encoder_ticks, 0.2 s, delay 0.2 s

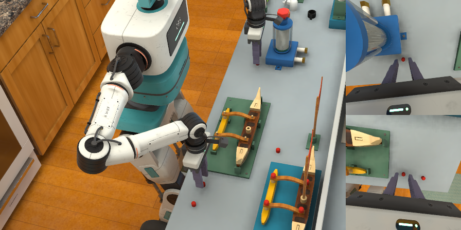R joints 101 88 -119 135 -103 77 -128, 288 -347 38, 0 0 -100, -6 -100 0, 36. L joints 87 66 -102 127 -100 79 -117, 350 267 38, 0 0 -100, 3 -100 0, 36. Torso joints 366. Base. Camera 661 -1246 1368, -30 62 -72, 95 30 -14
3195,3054,700,3585,880,2929,588,36,3034,2799,888,3489,908,2945,721,36,366,0,0,2048

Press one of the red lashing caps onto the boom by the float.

3164,3038,682,3570,848,2890,598,36,3034,2799,888,3489,908,2945,721,36,366,0,0,2048
